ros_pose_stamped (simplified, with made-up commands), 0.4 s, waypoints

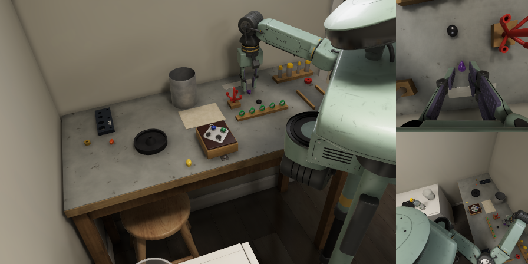R 537 -451 858, -1 0 -100, 82 57 -1, 28. Base. Camera 180 634 1593, 37 -67 -65, -90 -44 -6
pose: {position: {x: 0.5369, y: -0.4511, z: 0.8583}, orientation: {x: -0.462, y: -0.887, z: 0.002, w: 0.002}}
gripper: {position: 0.0284}
base: {forward: 0.0000, left: 0.0000, turn_left: 0.000}

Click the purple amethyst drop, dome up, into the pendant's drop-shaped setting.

pose: {position: {x: 0.5359, y: -0.4502, z: 0.8429}, orientation: {x: -0.461, y: -0.887, z: 0.002, w: 0.001}}
base: {forward: 0.0000, left: -0.0001, turn_left: 0.000}
